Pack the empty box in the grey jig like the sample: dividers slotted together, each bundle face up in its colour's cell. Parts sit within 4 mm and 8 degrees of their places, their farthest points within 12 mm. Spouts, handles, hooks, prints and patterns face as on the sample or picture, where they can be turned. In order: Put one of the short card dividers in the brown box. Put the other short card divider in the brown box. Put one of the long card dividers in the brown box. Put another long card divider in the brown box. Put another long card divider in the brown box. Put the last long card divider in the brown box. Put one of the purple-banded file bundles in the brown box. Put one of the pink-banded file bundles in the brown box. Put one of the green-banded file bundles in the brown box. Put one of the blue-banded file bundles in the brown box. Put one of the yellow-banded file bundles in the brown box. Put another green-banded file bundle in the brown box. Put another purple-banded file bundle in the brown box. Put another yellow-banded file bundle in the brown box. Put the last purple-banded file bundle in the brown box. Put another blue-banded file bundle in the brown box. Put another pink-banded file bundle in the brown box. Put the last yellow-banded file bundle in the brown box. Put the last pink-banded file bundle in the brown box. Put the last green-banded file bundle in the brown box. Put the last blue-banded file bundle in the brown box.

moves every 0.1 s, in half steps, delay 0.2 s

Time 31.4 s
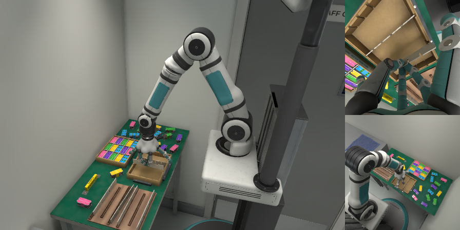C530 R481710495500600500472500404003t500492647i605466635m507508648r493508648l394466635e529558480

R503504503495500504500
R503508503
R503510500
R503510500
R503512500
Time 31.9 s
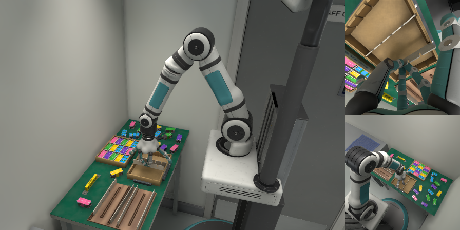C530 R481711495499600498472498404003t500492647i605466635m507508648r493508648l394466635e528559481

R501516502
R501518502
R503520500
R503518500
R501514502
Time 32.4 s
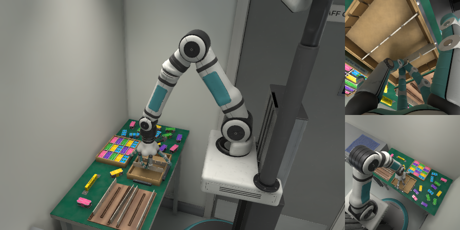C530 R481715495499600498472498404003t500492647i605466635m507508648r493508648l394466635e525561482

R501510502
hold
hold
hold
hold
